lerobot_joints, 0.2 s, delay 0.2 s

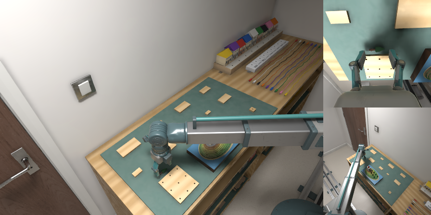R joints -42 87 170 170 0 -87 41, 644 535 882, 0 0 -100, 1 -100 0, 62. Torso joints 659. Base. Camera 247 843 1696, 56 -48 -68, -69 -72 -7
{"j1.pos": -42.0, "j2.pos": 87.2, "j3.pos": 170.2, "j4.pos": 170.2, "j5.pos": -0.2, "j6.pos": -87.1, "j7.pos": 41.4, "grip.pos": 64, "t1.pos": 658.8, "forward.pos": 0.0, "left.pos": 0.0, "turn_left.pos": 0.0}

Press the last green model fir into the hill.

{"j1.pos": -42.1, "j2.pos": 85.2, "j3.pos": 171.3, "j4.pos": 171.3, "j5.pos": -0.3, "j6.pos": -85.2, "j7.pos": 41.5, "grip.pos": 61, "t1.pos": 658.8, "forward.pos": 0.0, "left.pos": 0.0, "turn_left.pos": 0.0}
